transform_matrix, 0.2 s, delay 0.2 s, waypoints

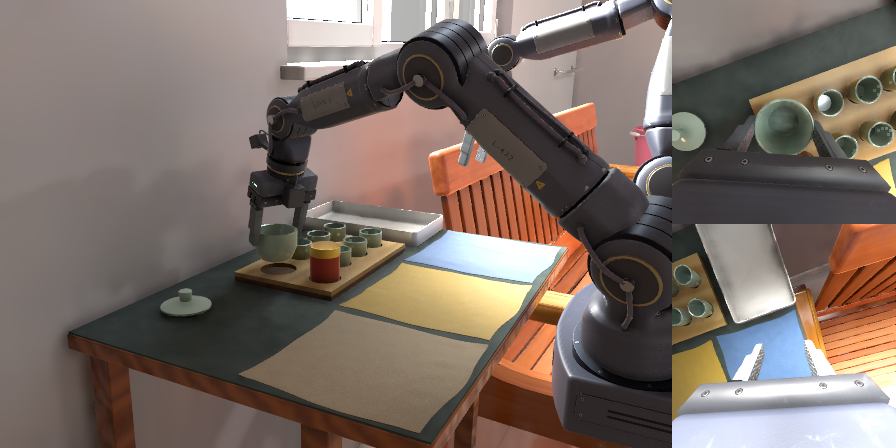R 437 -309 182, 25 -6 -97, -25 -97 -1, 58. L 665 100 85, 26 -12 -96, -42 -91 0, 77. Base. Camera 31 1024 411, 47 -84 -27, -87 -49 0
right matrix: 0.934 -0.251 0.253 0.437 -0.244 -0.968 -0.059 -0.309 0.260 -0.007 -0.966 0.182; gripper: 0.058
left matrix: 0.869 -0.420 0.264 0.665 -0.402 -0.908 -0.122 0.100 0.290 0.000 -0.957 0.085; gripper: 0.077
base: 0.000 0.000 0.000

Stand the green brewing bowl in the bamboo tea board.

right matrix: 0.934 -0.250 0.257 0.437 -0.243 -0.968 -0.058 -0.308 0.263 -0.008 -0.965 0.183
left matrix: 0.867 -0.420 0.267 0.665 -0.401 -0.907 -0.124 0.094 0.295 0.001 -0.956 0.071; gripper: 0.072
base: 0.001 -0.001 0.000
